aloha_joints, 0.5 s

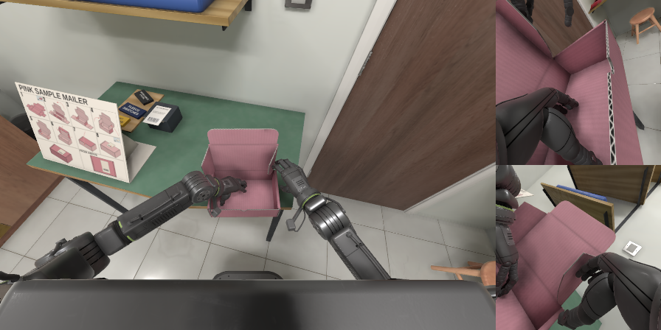R joints -17 27 -21 127 1 -23 16, 426 -98 915, 58 28 -76, 69 34 64, 59, tips 13 3 104, 17 73 106, 4 75 105, -10 76 102, -23 77 91. L joints 19 34 -54 105 36 -51 -2, 414 52 792, 2 -1 -100, -59 81 -2, 81, tips 11 10 103, 17 -87 105, 4 -91 103, -11 -90 102, -24 -88 86. Torso joints 781. Base. Head 0 56. Camera 119 -2 1439, 56 0 -83, 0 -100 0
[0.337, 0.588, -0.937, 1.837, 0.631, -0.895, -0.037, 1.00, 0.011, 0.010, 0.103, 0.017, -0.087, 0.105, 0.004, -0.091, 0.103, -0.011, -0.090, 0.102, -0.024, -0.088, 0.086, -0.299, 0.473, -0.371, 2.216, 0.025, -0.409, 0.284, 0.73, 0.013, 0.003, 0.104, 0.017, 0.073, 0.106, 0.004, 0.075, 0.105, -0.010, 0.076, 0.102, -0.023, 0.077, 0.091, 0.781, 0.000, 0.000, 0.000, 0.001, 0.980]

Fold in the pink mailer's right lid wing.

[0.332, 0.584, -0.943, 1.810, 0.633, -0.884, -0.045, 1.00, 0.012, 0.009, 0.104, 0.018, -0.088, 0.105, 0.003, -0.089, 0.105, -0.011, -0.090, 0.102, -0.024, -0.087, 0.085, -0.291, 0.487, -0.372, 2.211, 0.044, -0.398, 0.279, 0.76, 0.013, 0.003, 0.104, 0.019, 0.078, 0.104, 0.004, 0.075, 0.105, -0.011, 0.076, 0.102, -0.024, 0.077, 0.091, 0.780, 0.000, 0.000, 0.001, 0.000, 0.980]
